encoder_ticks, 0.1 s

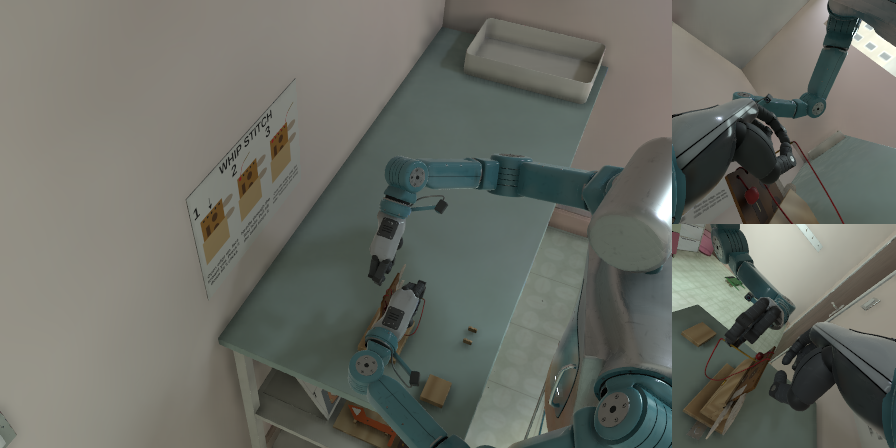R joints 65 34 -46 94 88 -75 -34, 518 -96 194, 3 14 -99, 18 97 14, 5, tips 17 33 106, 18 61 108, 6 43 74. L joints 42 8 -38 74 121 -67 -82, 439 -89 170, -20 -85 -50, 7 49 -87, 0, tips 18 -39 106, 21 -51 108, 6 -45 63. Torso joints 283. Base. Camera 351 828 1339, 19 -66 -72, -96 -27 0
2793,2433,1519,3120,3045,1193,1664,5,17,33,106,18,61,108,6,43,74,2529,2143,1616,2895,3425,1282,1109,0,18,-39,106,21,-51,108,6,-45,63,283,0,0,2048

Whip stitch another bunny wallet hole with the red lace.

2746,2447,1555,3124,3078,1237,1617,5,17,33,106,18,61,108,6,43,74,2529,2144,1616,2895,3425,1282,1109,0,19,-44,104,21,-45,104,6,-45,63,283,0,0,2048
